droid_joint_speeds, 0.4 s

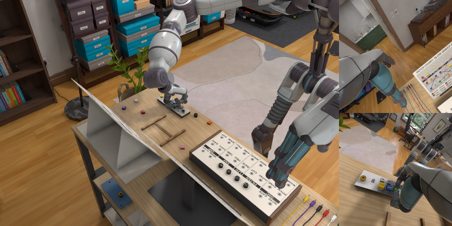R joints 87 40 -96 81 104 -98 -137, 608 -246 31, 0 0 -100, -100 2 0, 8, tips 24 38 133, 26 78 136, 9 54 92. L joints 99 64 -60 88 73 -80 20, 771 487 483, 0 0 -100, -100 0 0, 119, tips 22 14 152, 30 -130 154, 6 -130 154. Torso joints 534. Base. Camera 1186 668 936, -38 -65 -66, -86 52 -1

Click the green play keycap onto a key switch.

[0.00, 0.00, 0.00, 0.00, 0.00, 0.00, 0.00, 0.98, 0.000, -0.001, -0.001, 0.001, -0.014, 0.000, 0.000, 0.000, 0.000, 0.00, 0.00, 0.00, 0.00, 0.00, 0.00, 0.00, 0.00, 0.000, 0.000, 0.000, 0.000, 0.000, 0.000, 0.000, 0.000, 0.000, 0.000, 0.000, 0.000, 0.000]
